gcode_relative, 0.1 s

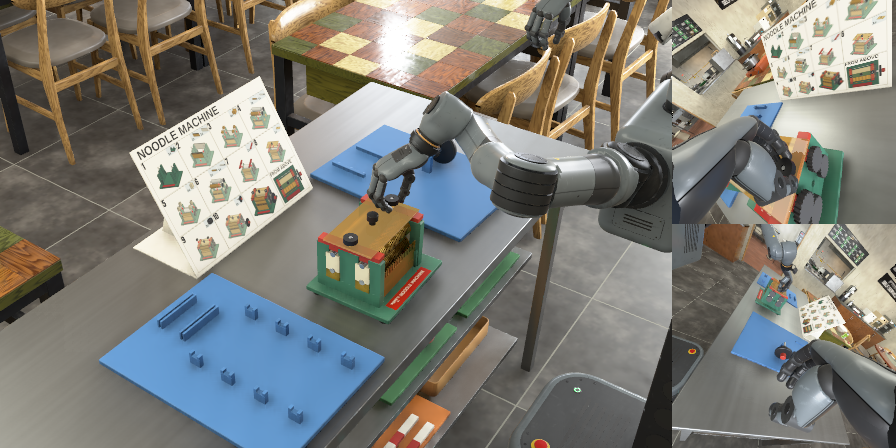R 468 -359 279, 0 -1 -100, 33 94 -1, 31, tips 17 23 123, 26 70 125, 6 70 125, -15 70 121. L 501 316 165, -1 -3 -100, -66 -75 3, 21, tips 18 -28 123, 25 -64 124, 6 -66 124, -14 -62 121. Base. Camera -263 1582 1172, 47 -66 -59, -81 -58 0

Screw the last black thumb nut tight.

T2 G91 G1 X-0.4 Y-0.4 Z-0.2 A0.0 B-0.1 C-12.1 S5.8
T2 M100 (index) 0.0 1.3 -0.1
T2 M100 (ring) 0.4 1.6 0.0
